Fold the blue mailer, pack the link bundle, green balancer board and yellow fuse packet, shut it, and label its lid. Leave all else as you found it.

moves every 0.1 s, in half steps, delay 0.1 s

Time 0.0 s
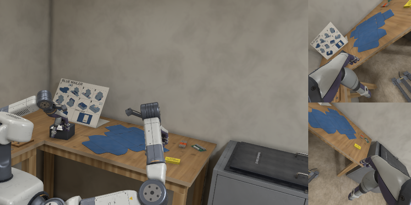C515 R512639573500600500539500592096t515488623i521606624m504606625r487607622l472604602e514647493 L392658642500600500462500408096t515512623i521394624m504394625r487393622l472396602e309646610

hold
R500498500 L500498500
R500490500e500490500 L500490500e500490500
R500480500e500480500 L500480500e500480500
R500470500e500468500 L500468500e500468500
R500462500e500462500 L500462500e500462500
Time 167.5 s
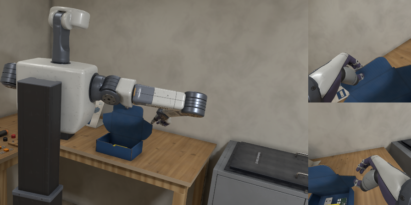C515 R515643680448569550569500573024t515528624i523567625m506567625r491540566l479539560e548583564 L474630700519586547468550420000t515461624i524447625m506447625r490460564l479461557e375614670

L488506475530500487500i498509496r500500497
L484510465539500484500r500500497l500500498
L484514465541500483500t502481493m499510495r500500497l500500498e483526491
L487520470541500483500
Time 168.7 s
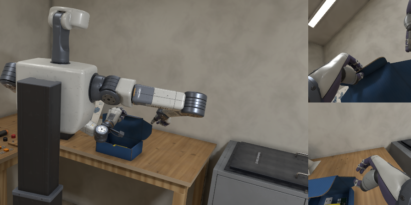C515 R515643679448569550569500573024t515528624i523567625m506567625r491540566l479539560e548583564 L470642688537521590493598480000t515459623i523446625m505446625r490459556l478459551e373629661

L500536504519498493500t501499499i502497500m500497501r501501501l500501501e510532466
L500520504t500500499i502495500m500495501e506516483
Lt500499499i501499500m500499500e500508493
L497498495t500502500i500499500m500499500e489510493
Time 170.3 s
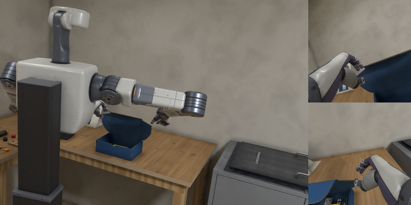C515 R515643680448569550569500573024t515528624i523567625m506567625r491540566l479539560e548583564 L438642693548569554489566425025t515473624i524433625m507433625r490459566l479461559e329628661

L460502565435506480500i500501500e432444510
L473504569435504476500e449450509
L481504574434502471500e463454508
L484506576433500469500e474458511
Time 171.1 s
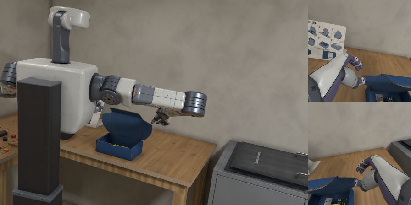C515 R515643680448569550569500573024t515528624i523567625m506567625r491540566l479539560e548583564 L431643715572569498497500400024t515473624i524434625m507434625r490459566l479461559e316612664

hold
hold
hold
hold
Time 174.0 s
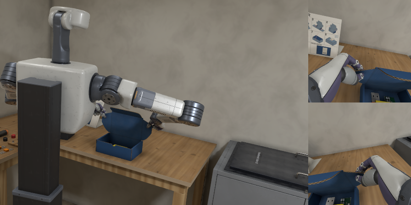C515 R508653685448569550568500573000t514540624i523552624m503555626r490540563l479539557e548595572 L440653712572569499498500400000t515460623i523448625m506445625r490460562l479461556e325620664

R500506493509530507500r500500497l500500498 L496502493502470487500r500500497l500500498e508546474
R497506490512540509500r500500497l500500498 L496504489502460483500e515558466
R495504491513542511500 L497504488502458483500r500499497l500499498
R492502491515542510500r500501497l500501498e489540509 L497504488504456484500
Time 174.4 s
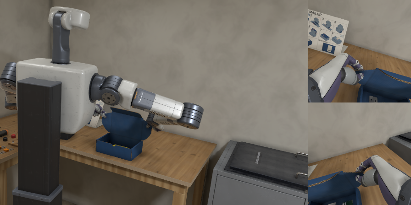C515 R507653684456564563581499558000t515540624i524552624m509555626r490540559l479540554e546600571 L440653711576563514518501402000t514460623i523449625m506445625r491460559l479460554e328630658

R490502492515542510500e486548513 L499504487504456484500
R487502489514542508500e481558518 L501504481505456485500m499513493r499499499l500499499
R486502487513542506500t505523490m495484491r500501499l500501498e474568520 L502504480506458487500
R481502488511544503500e467578526 L503504477506456490500
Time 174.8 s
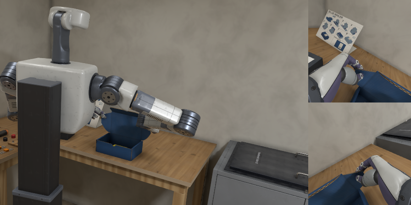C515 R506653683472555579594500533000t513541624i524552624m510556627r490541557l478541552e543611574 L439653709575554539546501411000t513460623i523449625m505444626r490459557l479459552e336641651

R480502489508544502500e453592527 L507504477504456491500t506480491m500515493r500499499l500499499
R476500491505544501500t507523491m495483491r499501499e436608526 L510502478501456495500
R477500493503542501500e425612523 L513502479501458497500
R484500496500528500500e442578515 L510500485500472500500
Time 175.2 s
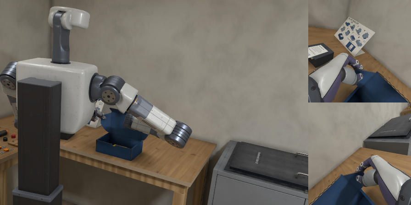C515 R503653681493550586600500508000t513541624i524552625m509556627r490542556l478541551e536624578 L439653706564550558567500426000t513459623i523449625m505444626r490458556l478458551e346647646

Rt509522490r500501500e472536507 L507500491
hold
hold
R488500503493488500500t509521492m499484492 L511498491494512506500t506482493m500514493r500499500
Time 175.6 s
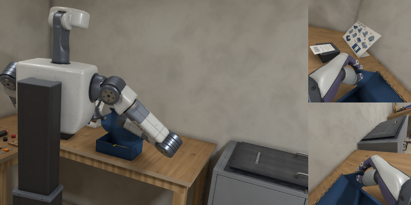C515 R502653680504551586600500495000t513542624i523552625m506556627r490543556l478542551e529634579 L440653704557550566576500435000t513459623i523449625m505444626r490458556l478458551e353649645

R474498503484474500500t509519493i498492496m499485492 L520498483488526512500t506484494i498508496m500513493
R471498506477468500500t509517494m499486493 L523496484482532517500t505486495i498508497m499511495
R475496508473468497500t507515494i498491496m498487493 L519496489482532520500t504486495m499507497e491476528
R478496510472468496500m498490495 L521496492482532525500t503486495m500505498
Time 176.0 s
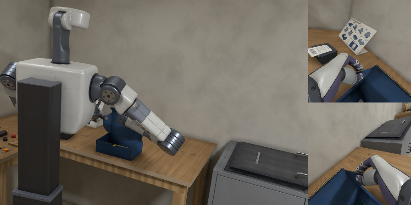C515 R498653680492560580599499511000t516540625i524554625m508553625r490543556l478542551e533629580 L443653702561560552565500424000t516461624i523447625m506448624r490457556l478458551e351646648

R478498513471468494500t504516494i498493498 L523498491485532525500t502486495i499509497m500503498
R475502508474472492500m499493497 L524502486486528524500
R470508501481474491500t500515494m499494497e506488518 L523510480493524520500t498488495
R467522487496482489500t496514495i498488496e501498502 L516522468504518514500t495489496m500502499
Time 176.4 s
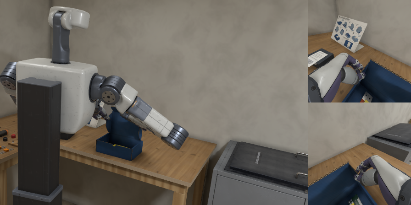C515 R495652681484574566596497528000t522541624i524560627m506552625r490543556l478542551e535625583 L445652700557573536551503414001t521460624i524440628m506449624r490457556l478458551e352642653

R465534472507488489500t495513495e496510481 L509534456515514505500t496488495m500504498
R466546462517490490500t494514494i498485495 L502546448521512497500i497516494
R469552463522490490500 L498552450525510492500
R474558467526490489500 L497560455526510489500e461524465
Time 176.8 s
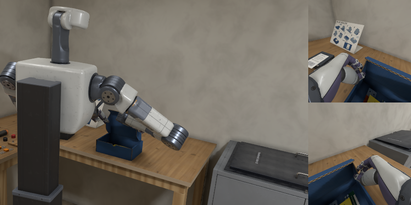C515 R491657674488570570594485531001t522542624i524564628m505552625r490543556l478542551e534627577 L444657693557570543547515413002t521459623i524437628m506450623r490457556l478458551e346646648

R478558471527488491500 L497560463526512489500
R489552477521486492500 L492552475519514493500
R499536482513486495500 L490536487512514497500
R502522492 L495522496506510499500
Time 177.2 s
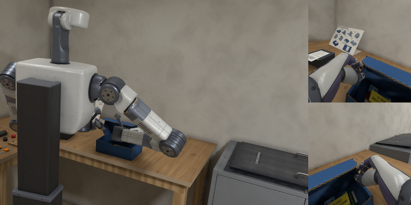C515 R489665668491559580592473530002t521541624i524564628m505552625r490543556l478542551e533630571 L441664687562559552546526415003t521460623i524437628m506449624r490457556l478458551e341648643

R499512498500492500500t497514495i498484495 L500512500i498516496
L504508500498506501500
hold
hold
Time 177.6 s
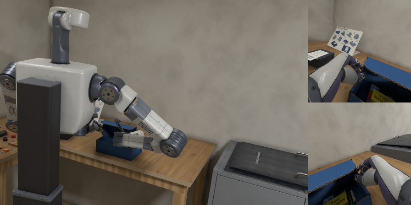C515 R490666667489556582590471532002t521541624i525563627m505552625r490543556l478542551e533628569 L440666687564556552544529415002t520461624i524438628m506449623r490457556l478458551e337648642

Rt499524490i496481494m500490495l500500501 Lt498494498i499507498m500502499
Rt501532484i495476491m500486492 Lt500499500i500500499m500500499
Rt501533483i495475490m499485491 Lt500502500i500498500m500498500
Lt500504500i499496500m500496500
R498506504t499531483l501500500 Lt498512500i499489499m500487501r500501502l500501501
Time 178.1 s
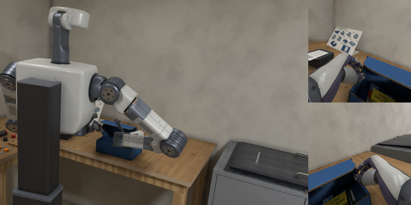C515 R490667667490556582590470532000t524542624i525561627m507551625r490543556l478542551e533629569 L440667686565556551543529414008t521463624i524434628m506447623r490457556l478458551e337648642

Lt496518500i499491497m500481501r500500504l501502505
Ri495479492 Lt496513500i499489496m500484501r500501504l500501503
Lt496506500i500493497m500491501r500503504l501501505
Li501498499r500502504l500501504
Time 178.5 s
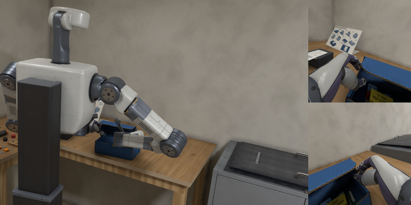C515 R490667667489557582590471533000t525543623i523558626m507550624r490543556l478542551e533629569 L440667686565557550542529414039t517479624i523422624m506428625r490459561l478460555e337648643

Rt495531484i497483493 Li501504501r500501505
L496500498t499502500i500504501m500498500l500501502
L493500495500498500500i500502501
L485500483r500500501l501500501
